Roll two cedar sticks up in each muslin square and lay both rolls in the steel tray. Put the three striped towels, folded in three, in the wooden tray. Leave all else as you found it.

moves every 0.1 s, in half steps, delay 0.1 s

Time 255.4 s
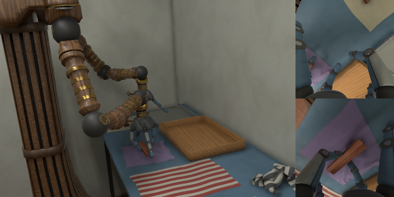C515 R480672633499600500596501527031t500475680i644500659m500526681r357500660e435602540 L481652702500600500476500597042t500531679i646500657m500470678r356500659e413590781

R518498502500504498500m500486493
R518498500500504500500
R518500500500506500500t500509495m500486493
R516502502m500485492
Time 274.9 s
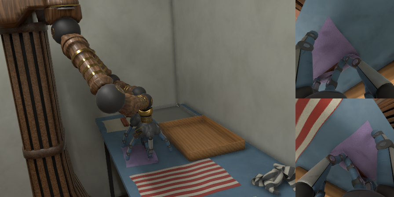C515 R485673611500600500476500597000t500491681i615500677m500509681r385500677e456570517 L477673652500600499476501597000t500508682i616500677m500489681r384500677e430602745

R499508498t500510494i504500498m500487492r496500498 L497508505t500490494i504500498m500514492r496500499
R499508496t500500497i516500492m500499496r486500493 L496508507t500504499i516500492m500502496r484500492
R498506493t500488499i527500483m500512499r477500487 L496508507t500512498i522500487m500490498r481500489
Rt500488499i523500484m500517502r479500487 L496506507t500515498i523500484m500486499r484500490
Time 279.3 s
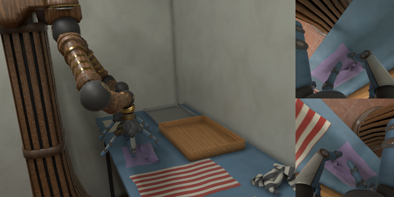C515 R462666603500600500476500597029t500476679i646500657m500524679r354500657e443564506 L452666654500600500476500597028t500524679i646500657m500476679r354500657e420604753

R473522502 L475522494
R479526503 L481526493
R485522502 L486524497
R492516500 L492518500
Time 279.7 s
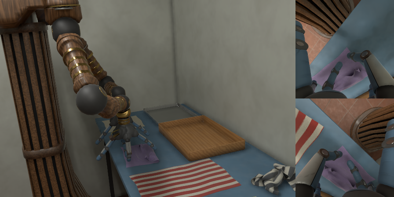C515 R457671603500600500476500597029t500476679i646500657m500524679r354500657e441567507 L448671653500600500476500597028t500524679i646500657m500476679r354500657e419605753

R494508500 L496510501
hold
hold
hold
R498502501 L498502501
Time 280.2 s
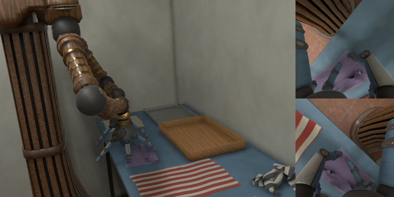C515 R457672603500600500476500597029t500476679i646500657m500524679r354500657e441568507 L448672653500600500476500597028t500524679i646500657m500476679r354500657e419605753

R500504502 L498504501
R500508502e491508502 L498508501
R500510502e483514502 L498510501
R498510501e477518502 L498510501
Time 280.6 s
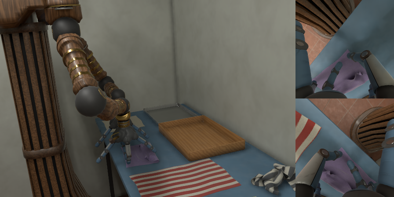C515 R457674603500600500476500597029t500476679i646500657m500524679r354500657e439569507 L448674653500600500476500597028t500524679i646500657m500476679r354500657e418605753

R500510502e470520503 L498510501
R500512502e464524505 L498512500
R500512500e459528506 L498512501
R500508500e462526505 L498508501
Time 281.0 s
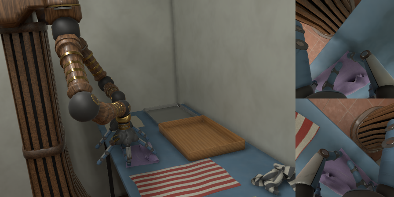C515 R457677603500600500476500597029t500476679i646500657m500524679r354500657e431575508 L448677653500600500476500597028t500524679i646500657m500476679r354500657e418605753

R500504502e466522506 L498504501
Re478512505 L498502501
R498502501
hold
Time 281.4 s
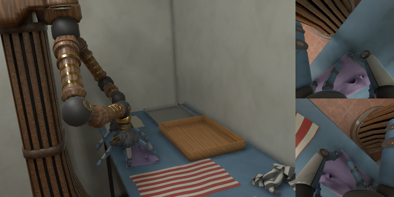C515 R457678603500600500476500597027t500477679i646500657m500524679r354500657e426577509 L448678653500600500476500597027t500523679i646500657m500476679r354500657e418605753

Lt500501500
R498502501t500502500m500497500 Lt500498500m500502500
R497502503t500505500m500495500 L499502498t500495500m500504500
R497502505 L499502496m500504500
R497502505t500504500m500495500 L499502496t500496500m500504500
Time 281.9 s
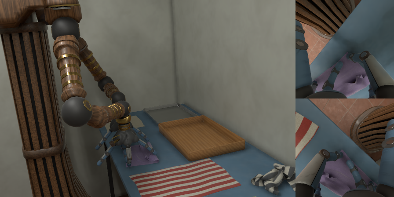C515 R457678604500600500476500597019t500481679i646500657m500520679r354500657e426578509 L448678652500600500476500597020t500519678i646500657m500479678r354500657e418606752

R496502507t500504500m500495500 L501502496t500496500m500504500
R496502507t500504500m500495500e514500503 L501502496t500496500m500504500
R497502505t500504500m500496500e520496501 L499502496t500496501m500504501
R499500506t500504500m500496500e522496501 L499502496t500496501m500504501
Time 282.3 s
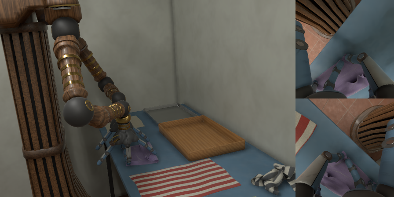C515 R457678605500600500476500597008t500487678i646500657m500514678r354500657e428578510 L448678651500600500476500597009t500513678i646500657m500485678r354500657e418606751

R499500506t500504501m500496501e522494501 L499502496t500496500m500504500
R497500505t500504500m500496500e520494503 L500502494t500495500m500505500
R496502507t500504500m500495500e516498504 L499502496t500495500m500505500
R497502505t500505500m500494501e512500503 L499502498t500496500m500504500
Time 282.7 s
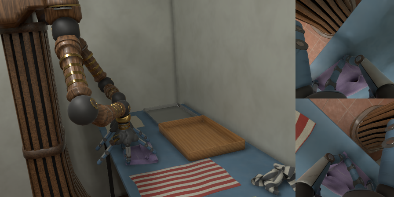C515 R457678606500600500476500597000t500491679i646500657m500510679r354500657e432577510 L448677650500600500476500597000t500507679i646500657m500491679r354500657e418607749

Rt500501500m500496501 Lt500495501m500506502
Rt500507497i499500501m500492496r502500502 Lt500497501
Rt500512494i495500504m500487492r506500505 Lt500495498m500505499
Rt500514493i491500507m500485490r508500506e494504500 L500506502t500490496i498500502m500509495r502500502
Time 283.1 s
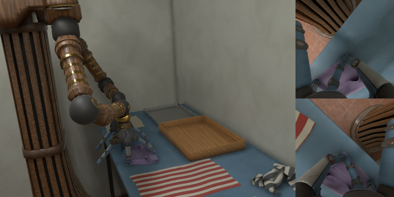C515 R457677607500600500476500597000t500490681i644500659m500509681r356500659e433577510 L448677649500600500476500597000t500508682i646500657m500494682r354500657e418607749

R498504501i492500506r508500506 Lt500487494i494500505m500514492r505500505
R498500501i492500506r508500506 L500502502t500486493i490500508m500516491r508500506
R498496501i492500506r508500505 L500498502r508500506
R498488501i492500505r508500505 L500490502t500486493i492500506r508500506
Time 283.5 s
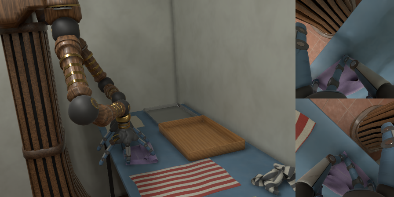C515 R457677606500600500476500597000t500491680i634500667m501510681r365500666e432577510 L449677649500600500476500597000t500506682i637500665m500492682r362500664e419607749

R500482502i492500505r508500505 L500484502i492500506r508500505
R501480502i492500505r507500504 L500480502i492500505r508500505
R501480502i492500505r507500504e500500500 L501480502i492500505r508500505
R503480503i492500504r506500504 L503480503i493500504m500518491r508500505
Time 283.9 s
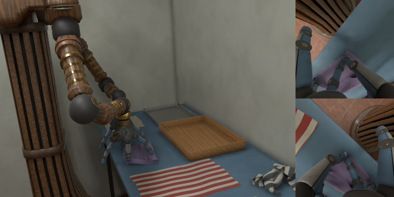C515 R458673607500600500476500597000t500491680i624500674m501510681r375500671e432576510 L449673650500600500476500597000t500506682i628500671m500492682r371500670e419606749

R503480503r505500503 L504482501i493500504r508500505
R503482503i496500502r506500503 L504482501t500499497i500500499m500502496r501500501
R505482503i497500501r507500503 L503482503t500500497i510500493r490500494
R505480503i497500501 L503482503i516500489r484500490
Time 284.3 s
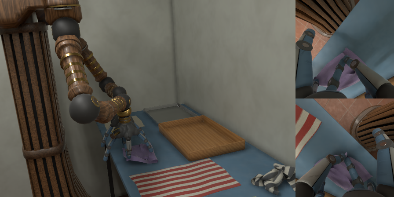C515 R459669607500600500476500597000t500491680i617500676m501510681r382500675e434575509 L451669650500600500476500597000t500508681i626500672m500491681r374500672e420606749

R503482503 L503482503t500498498i516500489r484500489
R501486502r501500501 L503484503t500496498m500506498r490500492
R501490502 L501490502t500496498i504500497m500507497r496500497
L500494502i500500501m500506497r500500499
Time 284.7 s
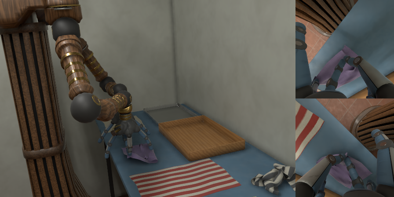C515 R460666607500600500476500597000t500491680i615500677m501510681r384500677e435575509 L452665650500600500476500597000t500508680i641500661m500492680r358500661e421606749

Lt500498498i501500500m500504497r500500501
R498498501 Lr499500499
Lt500497498i501500499
Lt500495498m500506497r502500502
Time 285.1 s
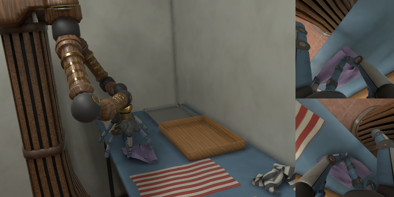C515 R460665607500600500476500597000t500491680i615500677m501510681r385500677e435575509 L452665650500600500476500597000t500508679i642500661m500492680r358500661e421606749

Li499500501r506500504
Lt500496498i499500501r507500505
Lt500497498m500505497
Lt500498498i501500499r499500500
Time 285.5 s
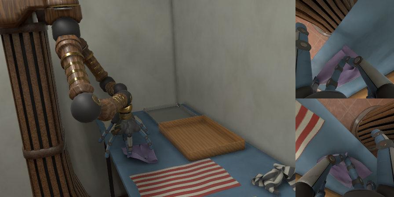C515 R460665607500600500476500597000t500491680i615500677m501510681r385500677e435575509 L452665650500600500476500597000t500508679i639500663m500492679r363500665e421606749

hold
Lt500496498i500500499m500506497r501500500
R498500501 L498500501t500499498i503500498m500503497r501500500
R498502501 L498502501t500508500i505500496m500493500r496500497
R496506501 L495504503t500517500i508500493m500481500r491500494
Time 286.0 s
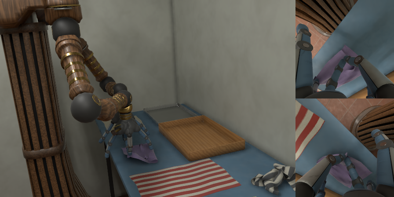C515 R460666607500600500476500597000t500491680i615500677m501510681r385500677e435575509 L452666650500600500476500597000t500510679i639500664m500491678r363500664e421606749

R494508500 L493506504t500519500i508500493m500479500r491500493
R494510500 L495508505t500513500i505500496
R494510500 L495508505i505500496m500493501r498500498
R494510500 L493508504i502500498
